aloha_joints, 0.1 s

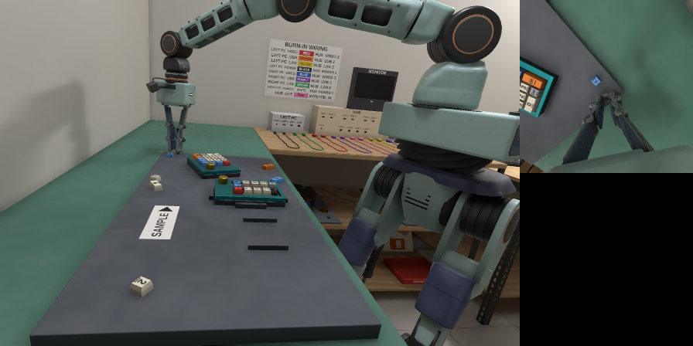R joints 43 75 -17 41 18 66 -95, 486 -512 49, 0 1 -100, 65 -76 0, 13. Torso joints 408. Camera 748 374 253, -52 -80 -29, -85 52 10
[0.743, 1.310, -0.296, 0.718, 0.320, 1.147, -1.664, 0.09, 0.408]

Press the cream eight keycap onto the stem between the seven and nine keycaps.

[0.743, 1.309, -0.296, 0.721, 0.320, 1.145, -1.665, 0.00, 0.408]
